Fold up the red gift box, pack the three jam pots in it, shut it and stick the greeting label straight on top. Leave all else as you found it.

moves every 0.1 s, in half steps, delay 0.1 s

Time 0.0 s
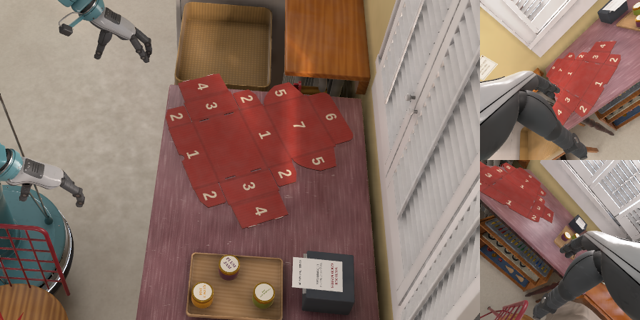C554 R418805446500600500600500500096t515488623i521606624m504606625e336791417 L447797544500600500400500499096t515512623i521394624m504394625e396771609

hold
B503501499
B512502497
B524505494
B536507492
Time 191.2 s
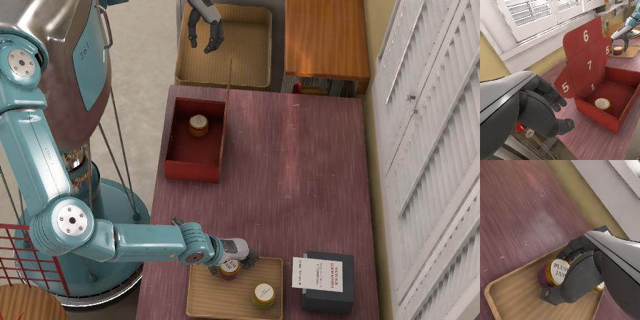C554 R516854432499600500594501535054t515512625i521581625m504581625e435767407 L495817576486590459413509549026t515473624i521433626m504433626e417807610

Rt500511500i500489500m500489500
Rt500503499i500499499m500500499
Rt501509498i500496499m501501499
Rt501517496i500491498m501498498
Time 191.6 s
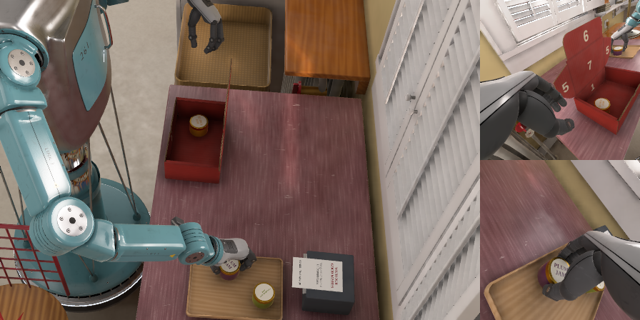C554 R515854432499600500594501535043t515517625i521576625m504575625e435767407 L495817576486590459413509549026t515473624i521433626m504433626e417807610

Rt501517497m500496499
Rt501518496i500486497m500492498
Ri499485497
hold
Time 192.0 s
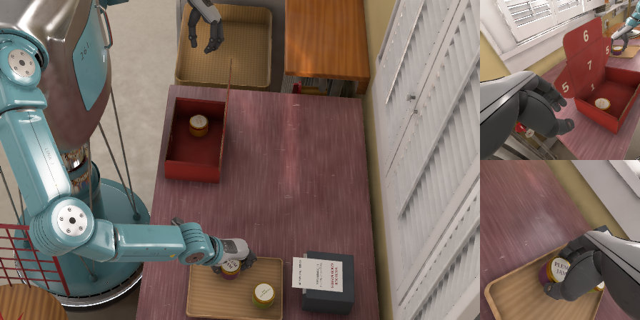C554 R515854432499600500594501535040t515520624i521575625m504574625e435767407 L495817576486590459413509549026t515473624i521433626m504433626e417807610

hold
R498466499m500493499
R492434500
R481424512
R469436528502496499500
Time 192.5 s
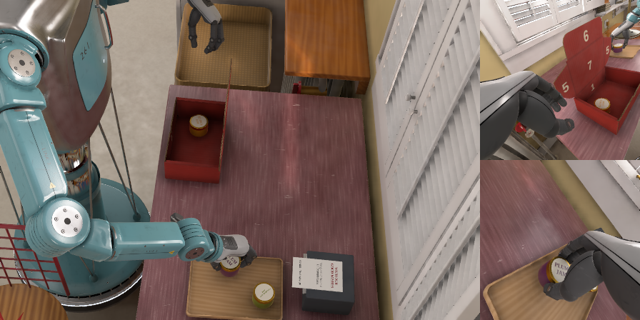C554 R514845433499600499594501535040t515519624i521575625m504574625e431762403 L495817576486590459413509549026t515473624i521433626m504433626e417807610

R450452550502492499500
R435466570500490500500
R431474581500490500500
R432478585501488502500
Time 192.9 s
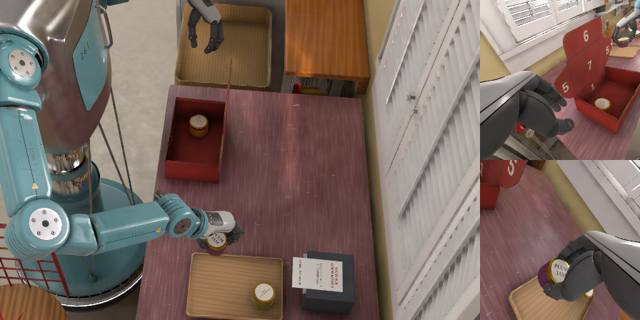C554 R503836444500600499592500540040t515519624i521574625m504574625e424759399 L495817576486590459413509549026t515473624i521433626m504433626e417807610

R439482589501488502500
R451484594500488500500e509516508
R465488600500488500500e526528517
R477492605501488502500e540540530
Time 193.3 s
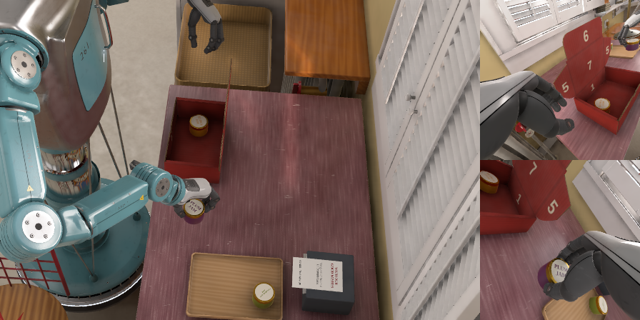C554 R491832464500600499588500547040t515519624i521574625m503574625e425762401 L495817576486590459413509549026t515473624i521433626m504433626e418807610

R489496610502488501500
R499498613502488499500
R505500613500490500500
R507502615500492500500
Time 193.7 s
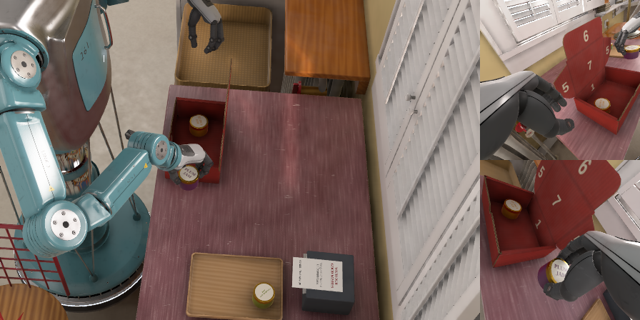C554 R490831487500600500584500555040t515519624i521574625m504574625e437774412 L495817576486590459413509549026t515473624i521433626m504433626e417807610

R509504614500494500500
R511508612e558544589
R511514607e550536589
R510522597
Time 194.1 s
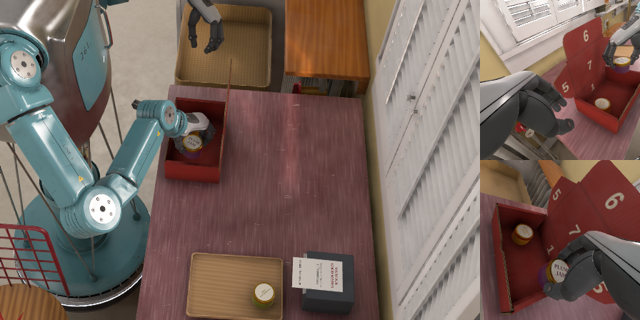C554 R492833511499600499582501557040t515519624i521574625m503574625e449784430 L495817576486590459413509549026t515473624i521433626m504433626e417807610

R507540573
R506558546
R504570520
R502572506
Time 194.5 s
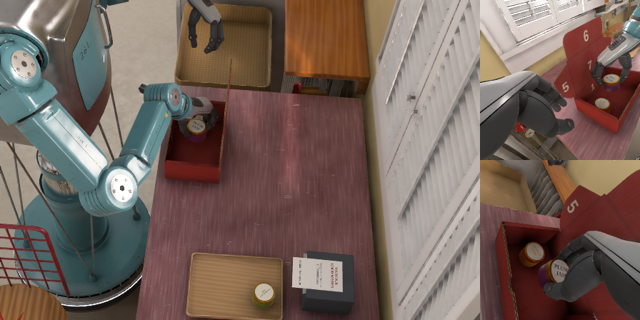C554 R493842525499600499582501557040t515519624i521574625m503574625e450790442 L495817576486590459413509549026t515473624i521433626m504433626e417807610

R499562498
R499544498t501514498i500491499m501495499
R499522498t500505500i500497500m500498500
Rt500499500i500501500m500501500
